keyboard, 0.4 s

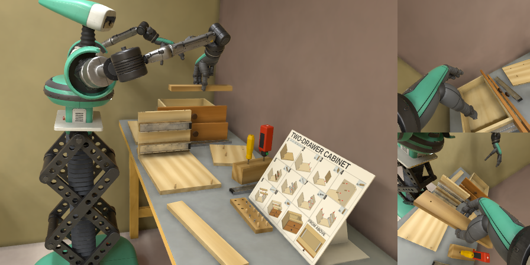R 22 252 1404, 0 100 -1, -35 0 94, 35, tips 16 21 124, 24 70 126, 6 70 126, -10 43 56, -22 41 51. L -129 233 2013, 30 95 -9, -92 26 -28, 96, tips 15 12 123, 21 -106 124, 4 -106 125, -13 -107 122, -28 -104 102. Base. Camera 646, 2 30 95, 100 -5 0

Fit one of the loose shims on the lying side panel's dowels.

R> d27 f37 w9 e14 x15
